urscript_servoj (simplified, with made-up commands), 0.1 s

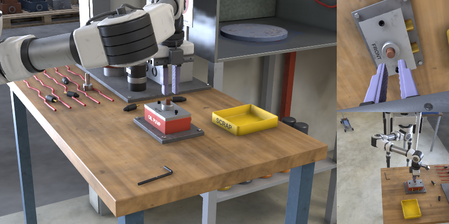R joints 55 103 -85 109 -76 90 -31, 708 10 117, 1 0 -100, 100 -7 1, 18. Torso joints 583. Base. Camera 111 -1075 528, 45 82 -36, 88 -48 1
servoj([0.9513, 1.8042, -1.4832, 1.8992, -1.3283, 1.5750, -0.5370])
rq_move(214)
set_torso([0.583])
set_base([0.000, 0.000, 0.0000])

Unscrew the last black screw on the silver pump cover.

servoj([0.9046, 1.8500, -1.5165, 1.8948, -1.2949, 1.5294, -0.0367])
set_base([0.000, 0.000, -0.0001])
